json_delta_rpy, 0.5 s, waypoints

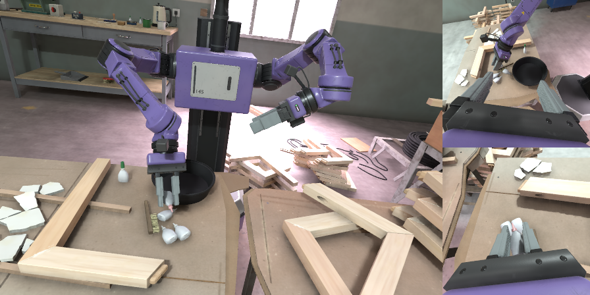R 713 -103 98, 59 16 -79, 28 -96 1, 28. L 602 109 286, -5 -82 -57, -95 22 -24, 94. Camera 1249 -31 545, -88 7 -46, 2 99 11

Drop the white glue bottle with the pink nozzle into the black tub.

{"right": {"position": {"x": -129.5, "y": 23.1, "z": 10.0}, "rotation": {"roll": -1.4, "pitch": 5.4, "yaw": 3.1}, "grip": 0.26}, "left": {"position": {"x": 0.4, "y": 0.0, "z": 0.0}, "rotation": {"roll": 0.0, "pitch": -0.1, "yaw": 0.0}}}
